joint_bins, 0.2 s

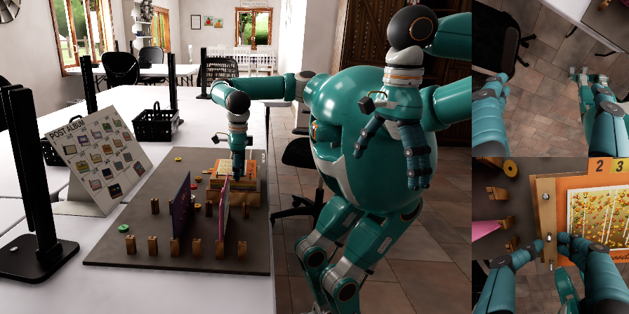R joints 104 47 -69 111 -92 92 22, 435 -44 853, -1 0 -100, -42 -91 0, 19, tips 0 -18 144, 12 18 146, -12 18 146. L joints 85 129 -42 120 -55 96 -66, 319 424 1053, 0 0 -100, 0 -100 0, 126, tips 0 75 145, 12 -74 147, -12 -74 147. Torso joints 392. Base. Camera 776 847 1275, -33 -88 -35, -94 35 1

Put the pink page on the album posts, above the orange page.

128 128 128 128 128 128 128 59 128 128 128 128 128 128 128 128 128 128 128 128 128 128 128 128 255 128 128 128 128 128 128 128 128 128 128 128 128 128
